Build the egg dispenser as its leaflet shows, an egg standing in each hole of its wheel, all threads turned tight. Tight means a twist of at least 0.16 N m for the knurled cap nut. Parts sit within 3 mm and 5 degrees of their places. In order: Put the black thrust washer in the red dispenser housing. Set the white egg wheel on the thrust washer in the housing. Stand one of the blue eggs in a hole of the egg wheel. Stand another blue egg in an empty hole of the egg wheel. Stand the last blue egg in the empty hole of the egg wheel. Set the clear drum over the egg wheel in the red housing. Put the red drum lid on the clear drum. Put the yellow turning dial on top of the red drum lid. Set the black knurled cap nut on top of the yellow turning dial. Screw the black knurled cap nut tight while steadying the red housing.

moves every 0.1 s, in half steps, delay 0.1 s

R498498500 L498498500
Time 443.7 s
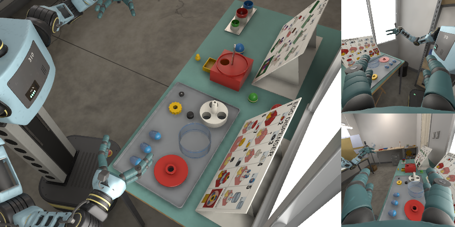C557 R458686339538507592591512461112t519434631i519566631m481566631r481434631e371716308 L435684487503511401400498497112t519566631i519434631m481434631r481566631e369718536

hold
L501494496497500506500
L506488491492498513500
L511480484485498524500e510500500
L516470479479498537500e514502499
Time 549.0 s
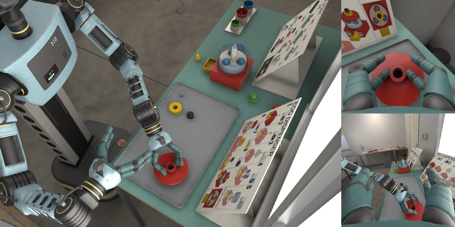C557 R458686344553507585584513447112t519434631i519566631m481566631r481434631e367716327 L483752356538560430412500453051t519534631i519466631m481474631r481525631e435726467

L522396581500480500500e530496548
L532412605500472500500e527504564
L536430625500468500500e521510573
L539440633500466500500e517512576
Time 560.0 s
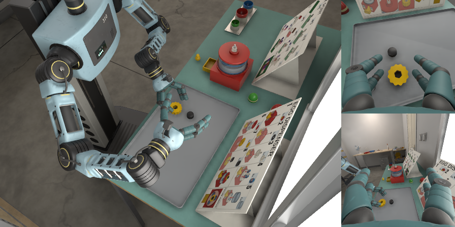C557 R499686370553507584584513446112t519434631i519566631m481566631r481434631e409716354 L488755425550568446426500432064t519540631i519460631m481460631r481540631e468742527

hold
hold
hold
hold
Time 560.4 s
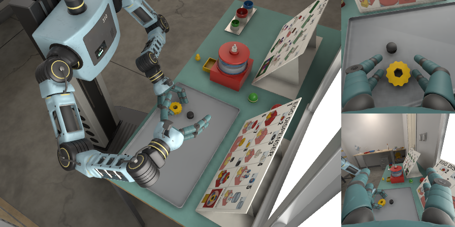C557 R499686370553507584584513446112t519434631i519566631m481566631r481434631e409716354 L488760426550568446426500432064t519540631i519460631m481460631r481540631e467742529

hold
Lm500511500r500488500
Lm500508502r500492501
Lm500513499r500486499
Lm500513499r500487498
Lm500513498r500487498
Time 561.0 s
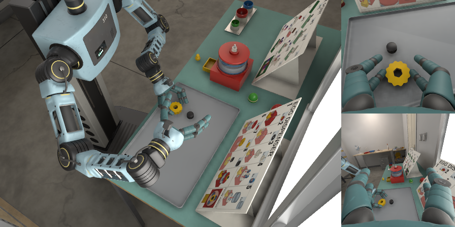C557 R499686370553507584584513446112t519434631i519566631m481566631r481434631e409716354 L488760426550568446426500432064t519540631i519460631m481467632r481532632e467742529

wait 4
L500470502
L502438502
L510404510e529484477
L523386518e539476477
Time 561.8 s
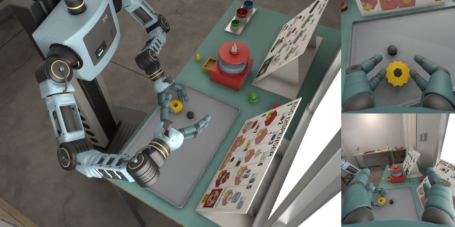C557 R499686370553507584584513446112t519434631i519566631m481566631r481434631e409716354 L489753426550568446426500432064t519540631i519460631m481467632r481532632e469741527

L543380532e547470488
L561384546e547464500
L575392556e546462515
L582398562500498500500e545458522
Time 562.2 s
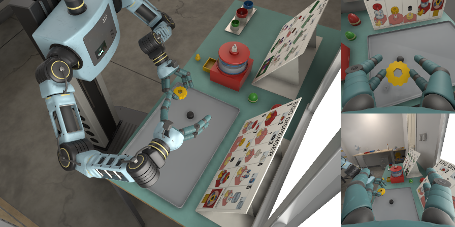C557 R499686370553507584584513446112t519434631i519566631m481566631r481434631e409716354 L497734432549568446426500432064t519540631i519460631m481467632r481532632e476736527

L588404565
L590406565
L593414568
L599422573
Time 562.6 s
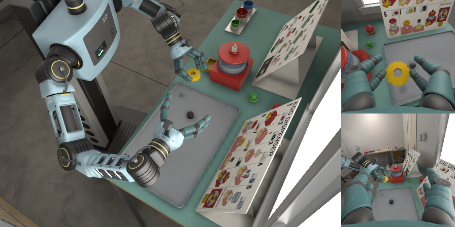C557 R499686370553507584584513446112t519434631i519566631m481566631r481434631e409716354 L512720441550568446427500432064t519540631i519460631m481467632r481532632e482729531

L604436576
L609450581
L613468584
L615480584
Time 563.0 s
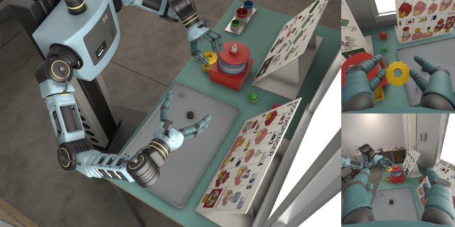C557 R499686370553507584584513446112t519434631i519566631m481566631r481434631e409716354 L529711453549568446427500432064t519540631i519460631m481467632r481532632e485724538

L616490586e502476547
L613500584e501478541
L591522568e494490535
L562542548
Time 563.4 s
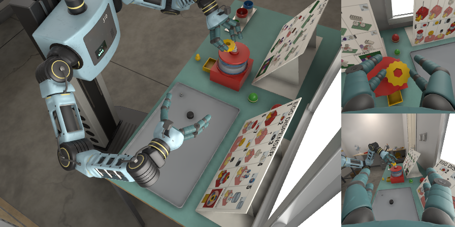C557 R499686370553507584584513446112t519434631i519566631m481566631r481434631e409716354 L547711466549568446427500432064t519540631i519460631m481467632r481532632e485721545

L534542527
hold
L503510505500498500500
L498502502500498500500
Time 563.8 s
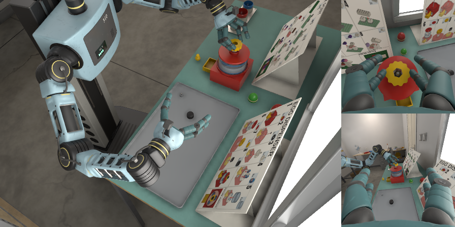C557 R499686370553507584584513446112t519434631i519566631m481566631r481434631e409716354 L551716469550568446427500432064t519540631i519460631m481467632r481532632e483722547

L498500502
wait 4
L498500500
hold
hold
L498500502500498500500
L498504502
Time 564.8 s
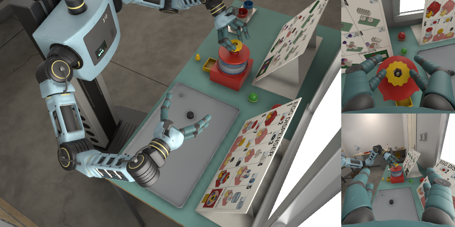C557 R499686370553507584584513446112t519434631i519566631m481566631r481434631e409716354 L551716469550568447427500431064t519540631i519460631m481467632r481532632e483722547

L496506501500496502500
hold
L498504502
L498504502
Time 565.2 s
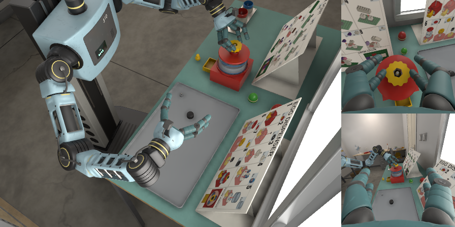C557 R499686370553507584584513446112t519434631i519566631m481566631r481434631e409716354 L551717469551569448428499430064t519540631i519460631m481467632r481532632e483723547

L500506502
L500508502
L498500502
L500498502
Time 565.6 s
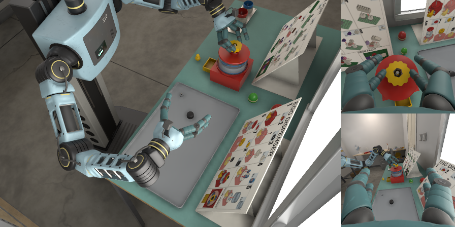C557 R499686370553507584584513446112t519434631i519566631m481566631r481434631e409716354 L551718469551568448429499430064t519540631i519460631m481467632r481532632e483723547

L500498502
hold
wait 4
L500498502500502498500
hold
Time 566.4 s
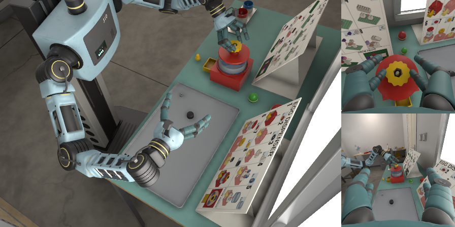C557 R499686370553507584584513446112t519434631i519566631m481566631r481434631e409716354 L551718469551569448429499430064t519540631i519460631m481467632r481532632e483723547

L499500504
hold
L497502504
L498504502
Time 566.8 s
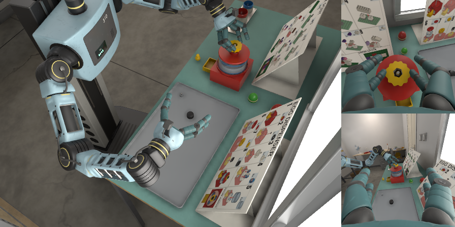C557 R499686370553507584584513446112t519434631i519566631m481566631r481434631e409716354 L551718469551568447428500431064t519540631i519460631m481467632r481532632e483723547

L498506502
L498510502
L498512502
L498514502
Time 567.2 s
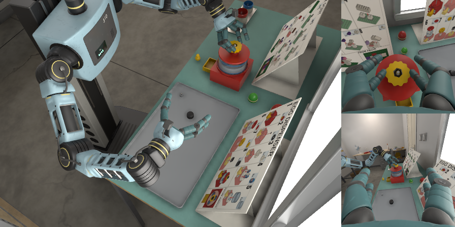C557 R499686370553507584584513446112t519434631i519566631m481566631r481434631e409716354 L551719469551568447428500431064t519540631i519460631m481467632r481532632e482723547

L498512502
L498510502
hold
hold
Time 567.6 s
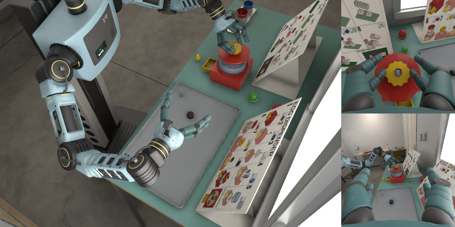C557 R499686370553507584584513446112t519434631i519566631m481566631r481434631e409716354 L551721469551568447428500431064t519540631i519460631m481467632r481532632e481724548

hold
Lm500508499r500491499
Lm500502500r500498500
Lt500501500i500499500m500499500r500501500
Lt500504500i500496500m500497500r500503500
Lt500506500i500494500m500493500r500507500
Li500494500m500485499r500515499
Li500496500m500488499r500512499
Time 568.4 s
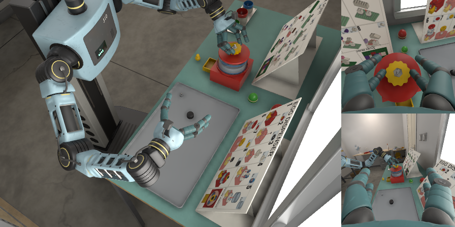C557 R499686370553507584584513446112t519434631i519566631m481566631r481434631e409716354 L551721469551568447428500431071t519544631i519457631m481463632r481536632e481724548

Lm500493499
L496492499502500498500m500498500r500502500
L491470492509504498500
L479452480517514495500
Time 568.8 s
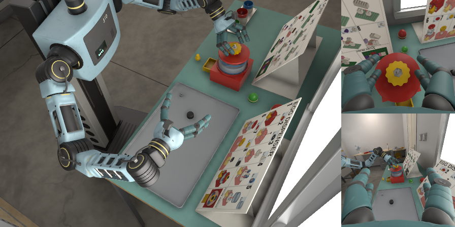C557 R499686370553507584584513446112t519434631i519566631m481566631r481434631e409716354 L551721469551569448428500431076t519546631i519454631m481454631r481546631e482724547

L459452458538532491500
L437466434555548486500
L423482419568562484500
L417494412570570486500
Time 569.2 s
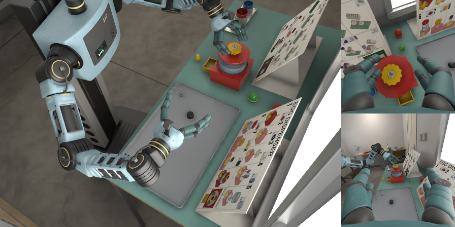C557 R499686370553507584584513446112t519434631i519566631m481566631r481434631e409716354 L544715462546576455418518446076t519546631i519454631m481454631r481546631e490717540

L415506411569576490500
L415518411566580496500e537444407
L415534411563582499500e530440412
L415550411558584505500e525434417
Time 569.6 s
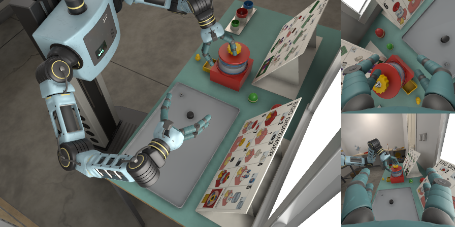C557 R499686370553507584584513446112t519434631i519566631m481566631r481434631e409716354 L531716448535589469406535494076t519546631i519454631m481454631r481546631e496708525

L418566416552584507500e515448417
L421576419547582513500e502468413
L423584421540582515500e491488407
L423588421535582519500
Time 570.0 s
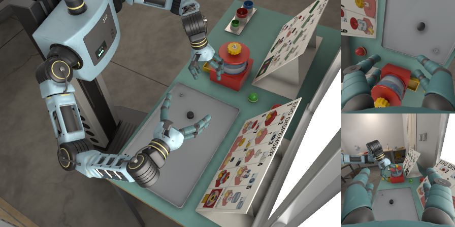C557 R499686370553507584584513446112t519434631i519566631m481566631r481434631e409716354 L518727434520597485414525545076t519546631i519454631m481454631r481546631e498701511

L423590421531582522500
L428588426526578523500
L442588441519562520500
L459580460510544514500
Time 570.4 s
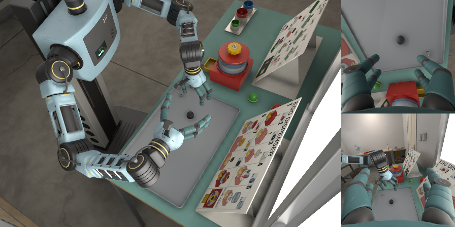C557 R499686370553507584584513446112t519434631i519566631m481566631r481434631e409716354 L506742421505600497441505580076t519546631i519454631m481454631r481546631e493702496

L477556482
hold
L496510501500504502500
L498502502
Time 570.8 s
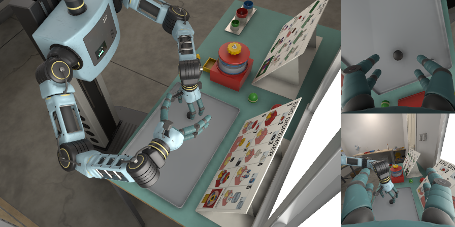C557 R499686370553507584584513446112t519434631i519566631m481566631r481434631e409716354 L502750418500600500453500588076t519546631i519454631m481454631r481546631e491705493

hold
hold
L500524502t500492500i500507500m500507500r500493500
L500548502t500488500i500512500m500512500r500488500
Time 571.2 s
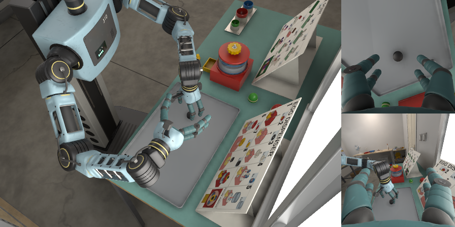C557 R499686370553507584584513446112t519434631i519566631m481566631r481434631e409716354 L502751417499600500453499588076t519546631i519454631m481454631r481546631e490705493

L500566502t500488500
L500568502t500488500i500512500m500512500r500488500
L500550502t500488500i500512500m500512500r500488500
Lt500488500i500512500m500512500r500488500
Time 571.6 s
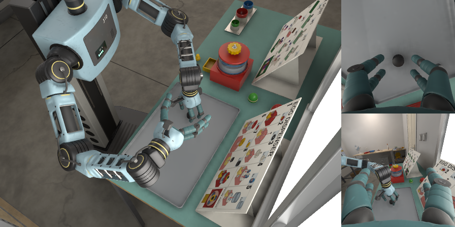C557 R499686370553507584584513446112t519434631i519566631m481566631r481434631e409716354 L502760417499600500453499588049t519532631i519466631m481466631r481533631e489709493

Lt500489500i500512500m500512500r500488500
Lt500495500i500506500m500506500r500494500
Lt500497500i500506500m500506500r500494500
Lt500497500i500505499m500505499r500495499
